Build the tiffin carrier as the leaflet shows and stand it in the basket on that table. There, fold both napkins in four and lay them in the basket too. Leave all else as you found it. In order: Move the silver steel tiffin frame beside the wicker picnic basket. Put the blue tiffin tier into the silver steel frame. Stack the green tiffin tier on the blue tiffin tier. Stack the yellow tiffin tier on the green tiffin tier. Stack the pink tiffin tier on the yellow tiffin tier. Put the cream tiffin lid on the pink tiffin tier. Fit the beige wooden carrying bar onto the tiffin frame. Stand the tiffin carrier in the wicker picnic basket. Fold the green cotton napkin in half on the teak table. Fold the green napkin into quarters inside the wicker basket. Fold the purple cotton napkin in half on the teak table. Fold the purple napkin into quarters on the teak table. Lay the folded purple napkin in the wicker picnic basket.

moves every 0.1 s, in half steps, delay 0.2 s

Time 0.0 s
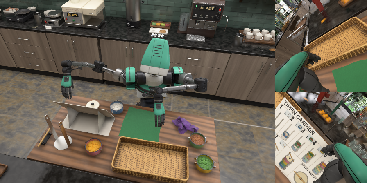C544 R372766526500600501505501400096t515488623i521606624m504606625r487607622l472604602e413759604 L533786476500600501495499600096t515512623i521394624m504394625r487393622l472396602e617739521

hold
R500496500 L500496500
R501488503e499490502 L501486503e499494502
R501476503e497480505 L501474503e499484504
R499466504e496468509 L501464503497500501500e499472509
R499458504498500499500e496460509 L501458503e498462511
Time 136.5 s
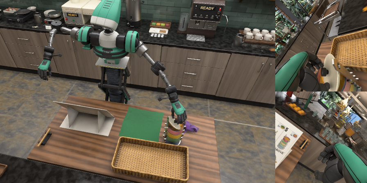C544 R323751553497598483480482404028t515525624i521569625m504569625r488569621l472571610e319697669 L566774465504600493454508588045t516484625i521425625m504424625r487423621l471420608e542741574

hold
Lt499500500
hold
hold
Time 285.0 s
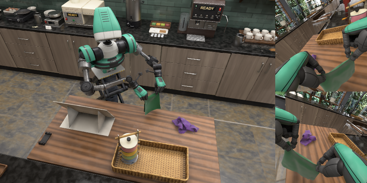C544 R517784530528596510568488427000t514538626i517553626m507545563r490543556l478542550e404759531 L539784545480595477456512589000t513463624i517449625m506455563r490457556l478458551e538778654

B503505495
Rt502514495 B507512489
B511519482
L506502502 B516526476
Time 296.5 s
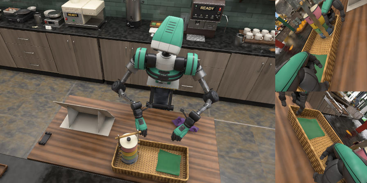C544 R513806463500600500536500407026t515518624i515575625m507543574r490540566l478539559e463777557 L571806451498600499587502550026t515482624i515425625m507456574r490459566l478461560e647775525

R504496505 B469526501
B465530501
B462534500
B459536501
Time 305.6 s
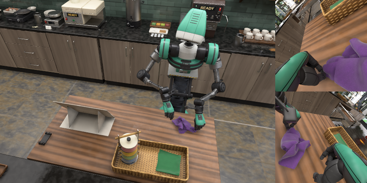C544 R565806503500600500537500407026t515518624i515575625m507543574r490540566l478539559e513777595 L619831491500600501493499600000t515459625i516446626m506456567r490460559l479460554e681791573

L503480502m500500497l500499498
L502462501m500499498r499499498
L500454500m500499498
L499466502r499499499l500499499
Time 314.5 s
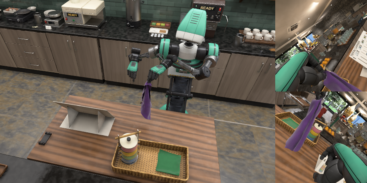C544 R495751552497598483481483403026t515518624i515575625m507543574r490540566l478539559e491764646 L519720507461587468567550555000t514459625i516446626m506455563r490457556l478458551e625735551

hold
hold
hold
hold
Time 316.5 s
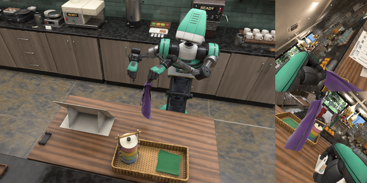C544 R495751552497598483481483403026t515518624i515575625m507543574r490540566l478539559e491764646 L519720507461587468567550555000t514459625i516446626m506455563r490457556l478458551e625735551

hold
hold
hold
R499504497496506492500t500502500i500497500
R498510492490512483500t500504500i501496500
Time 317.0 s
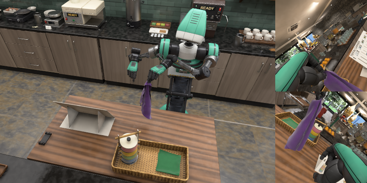C544 R495751552497598483481483403026t515518624i515575625m507543574r490540566l478539559e491764646 L519720507461587468567550555000t514459625i516446626m506455563r490457556l478458551e625735551

R499518487484520474500t501517497i502484497m500500498r500501498l501500499
R500524486481524468500t500501500i500499500m499500500r500500501l501500501
R501526484479526464500t501511498i501489498m500500499r500500499l500500499
R501526484477526463500t499494502i499507502m500500501r500500501l500500501
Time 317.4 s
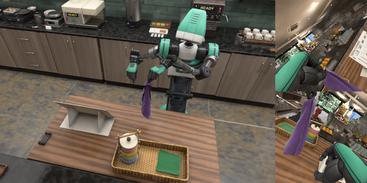C544 R495754549511595472466477409010t516529623i516565624m506543573r490540565l479539559e496772646 L519720507461587468567550555000t514459625i516446626m506455563r490457556l478458551e625735551

R501526484477526463500i499505501
R501528484479528464500
R501528484479528464500
R502528482479526464500
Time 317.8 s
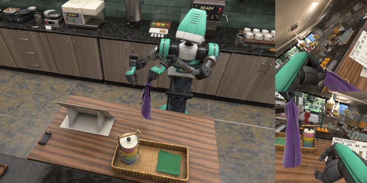C544 R496759545529584454443476421018t515524625i515571626m506543574r490540566l479539560e506784647 L519720507461587468567550555000t514459625i516446626m506455563r490457556l478458551e625735551

R502528482477526463500
R504530483477528463500
R506530485479528464500
R507530483479526464500
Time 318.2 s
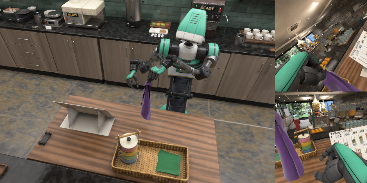C544 R497764540539565435424483438019t515523625i515571626m506543574r490540566l479539560e520794647 L519720507461587468567550555000t514459625i516446626m506455563r490457556l478458551e625735551

R507532478479526467500
R509536477481524468500e572526493
R513540470485518475500e544512506
R515544464491512484500e513500516
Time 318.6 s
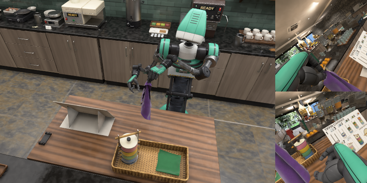C544 R498770535539544419411495454019t515523625i515571626m506543574r490540566l479539560e536801645 L519720507461587468567550555000t514459625i516446626m506455563r490457556l478458551e625735551

R515542467e494496515
R514534473498502499500e497498505
R508520484
hold
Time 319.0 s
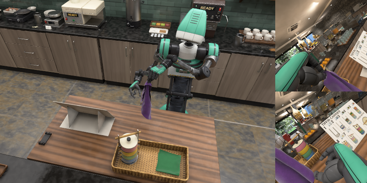C544 R501778528538538416409500459019t515523625i515571626m506543574r490540566l479539560e537801648 L519720507461587468567550555000t514459625i516446626m506455563r490457556l478458551e625735551

R500500500 L502498501
hold
hold
hold
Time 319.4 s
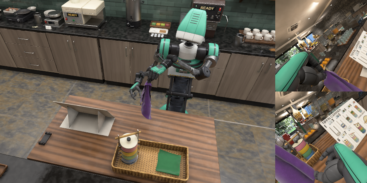C544 R501779527538537415409500459019t515523625i515571626m506543574r490540566l479539560e537801648 L519720507461587468567550555000t514459625i516446626m506455563r490457556l478458551e625735551

hold
hold
hold
hold
hold
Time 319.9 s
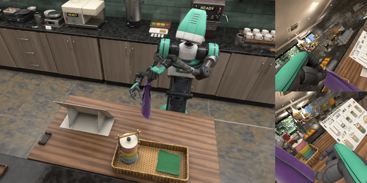C544 R501779527538538415409500459019t515523625i515571626m506543574r490540566l479539560e537801648 L519720507461587468567550555000t514459625i516446626m506455563r490457556l478458551e625735551

hold
hold
hold
hold
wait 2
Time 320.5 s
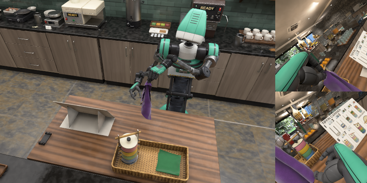C544 R501779527538538415409500459019t515523625i515571626m506543574r490540566l479539560e537801648 L519720507461587468567550555000t514459625i516446626m506455563r490457556l478458551e625735551

hold
hold
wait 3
R516502501
R532504500e509500511
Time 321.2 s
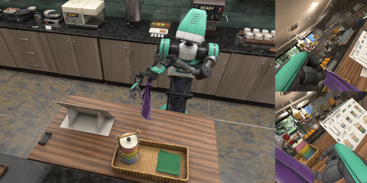C544 R501779527538538415409500459019t515523625i515571626m506543574r490540566l479539560e537801648 L519720507461587468567550555000t514459625i516446626m506455563r490457556l478458551e625735551

R541504497e503496517
R539504495e505498511
R528504488
R515504479
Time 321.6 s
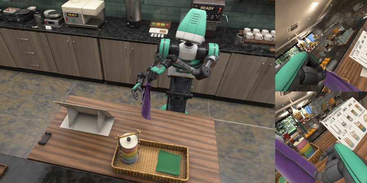C544 R508779527538538415409500459019t515523625i515571626m506543574r490540566l479539560e539801650 L519720507461587468567550555000t514459625i516446626m506455563r490457556l478458551e625735551

R506502473
R504502473
R502502475
R501500477
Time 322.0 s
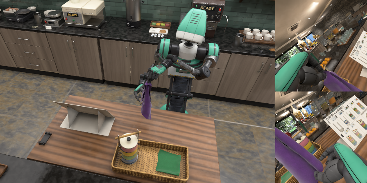C544 R511780523538537415409500459019t515523625i515571626m506543574r490540566l479539560e540802645 L519720507461587468567550555000t514459625i516446626m506455563r490457556l478458551e625735551

R500500486
hold
hold
hold
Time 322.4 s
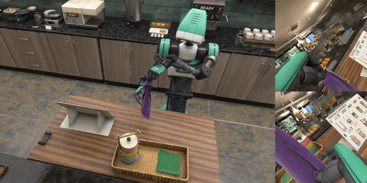C544 R511780519538537415409500459019t515523625i515571626m506543574r490540566l479539560e540802642 L519720507461587468567550555000t514459625i516446626m506455563r490457556l478458551e625735551

hold
hold
hold
hold
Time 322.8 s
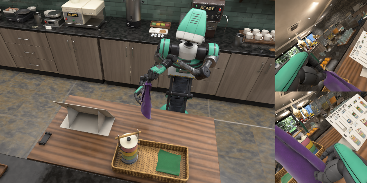C544 R511780519538537415409500459019t515523625i515571626m506543574r490540566l479539560e540802642 L519720507461587468567550555000t514459625i516446626m506455563r490457556l478458551e625735551

hold
hold
hold
hold
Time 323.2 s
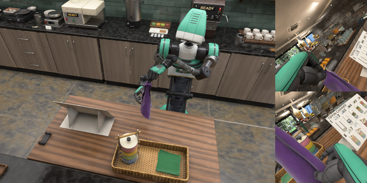C544 R511780519538537415409500459019t515523625i515571626m506543574r490540566l479539560e540802642 L519720507461587468567550555000t514459625i516446626m506455563r490457556l478458551e625735551

hold
hold
hold
hold
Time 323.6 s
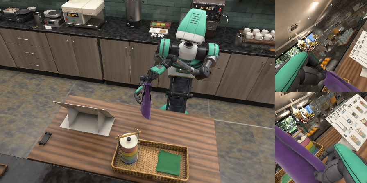C544 R511780519538537415409500459019t515523625i515571626m506543574r490540566l479539560e540802642 L519720507461587468567550555000t514459625i516446626m506455563r490457556l478458551e625735551

hold
hold
hold
Rt500503500i500499500
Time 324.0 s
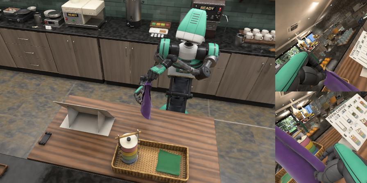C544 R511780519538537415409500459019t515523625i515571626m506543574r490540566l479539560e540802642 L519720507461587468567550555000t514459625i516446626m506455563r490457556l478458551e625735551

Rt500507500i500494500
hold
Rt500506500i500494500
Rt500505500i500494500
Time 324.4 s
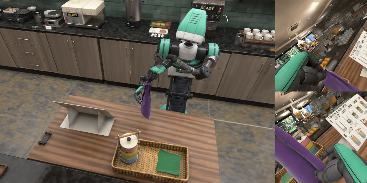C544 R511780519538537415409500459012t515528625i515567626m506543574r490540566l479539560e540802642 L519720507461587468567550555000t514459625i516446626m506455563r490457556l478458551e625735551

Rt500505500i500494500
Rt500505500i501494500
Rt500505500i501494500
Rt500506500i501494500
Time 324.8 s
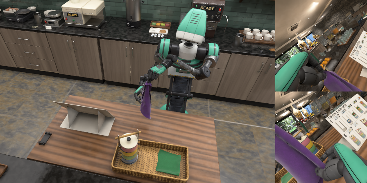C544 R511780519538537415409500459003t515534625i516560626m506543574r490540566l479539560e540802642 L519720507461587468567550555000t514459625i516446626m506455563r490457556l478458551e625735551

Rt500506500i501494500
Rt500506499i501494499
Rt500507500i501494499
Rt500507499i501493498
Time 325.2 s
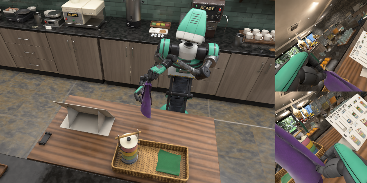C544 R511780519538537415409500459000t515540625i517555626m506543574r490540566l479539560e540802642 L519720507461587468567550555000t514459625i516446626m506455563r490457556l478458551e625735551

Rt500507499
Rt501509497i501490497
Rt501517494i502483494m500500498r500500498l500500498
Rt502524491i504476490m500500497r500500497
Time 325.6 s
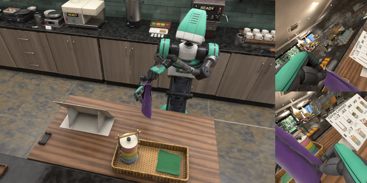C544 R511780519538537415409500459000t515541626i517555627m506543574r490540566l479539560e540802642 L519720507461587468567550555000t514459625i516446626m506455563r490457556l478458551e625735551

Rt503527490i505475489m500500497l501500497
Rm500500497r500500497
Rm500500497r500500497l501501498
Rm500500497l500500498
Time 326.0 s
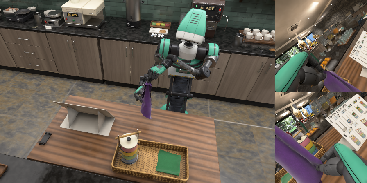C544 R511780519538537415409500459000t514541626i516554626m506543571r491540563l479539557e540802642 L519720507461587468567550555000t514459625i516446626m506455563r490457556l478458551e625735551

Rm500500497r499500497l500500498
Rm500500497l500500498
Rm500500497r500501497l500501498
Rm500500497l500501498
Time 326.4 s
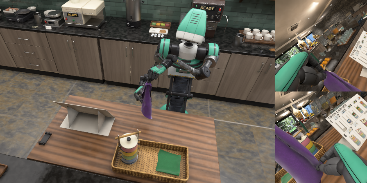C544 R511780519538537415409500459000t514541626i516554626m507543567r490540559l479540554e540802642 L519720507461587468567550555000t514459625i516446626m506455563r490457556l478458551e625735551

Rm500501498r500501498l500501498
Rm500501498
Rr499501499l500501499
Rm500501499l500501499
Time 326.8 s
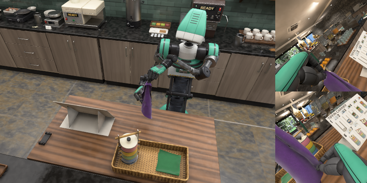C544 R511780519538537415409500459000t514541626i516554626m507544563r490541557l478541552e540802642 L519720507461587468567550555000t514459625i516446626m506455563r490457556l478458551e625735551

Rr500501499
R505494496501498503500r500502499 L509506494e510500492
R511482491503494509500 L520516485500496500500e527502485
R518468481505488518500 L536528469501492498500e546496475
R524454472506484526500 L551538457503490499500e565494469
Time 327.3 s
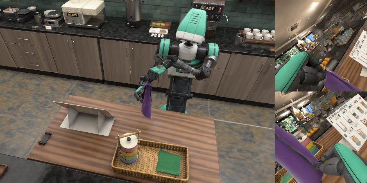C544 R512779518538539416410497458000t514541626i516554626m507545563r490543556l478542551e538802641 L521721505462587468566550556000t514459625i516446626m506455563r490457556l478458551e628735549

R529450469507482529500 L563542451503490499500e576490467
R528448466507480529500 L564542452503488499500e568496474
R528452466509480530500 L564542452504488498500e560508483
R526454465509480530500 L562540455502488497500
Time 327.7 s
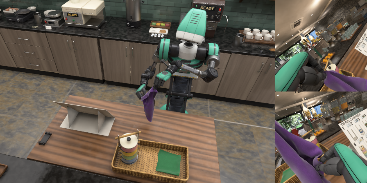C544 R517770512539551423417483446000t514541626i516554626m507545563r490543556l478542551e527799633 L533730496465587466561549562000t514459625i516446626m506455563r490457556l478458551e642734543

R526458465506480531500 L564536456501488498500
R526460462506480531500 L565534457501488498500
R526464462507480529500 L568530457503488499500
R527464460507480529500 L567528458504488498500
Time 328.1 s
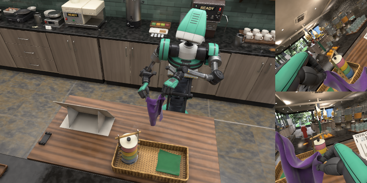C544 R523762505536564432431469434000t514541626i516554626m507545563r490543556l478542551e517792622 L546738486469588464556548567000t514459625i516446626m506455563r490457556l478458551e652739541

R527466460507480529500 L567528461502488497500
R525470459507480532500 L566524463501488498500
R525474456507480532500 L568522464501488498500
R526476455507480529500 L568520464501488498500
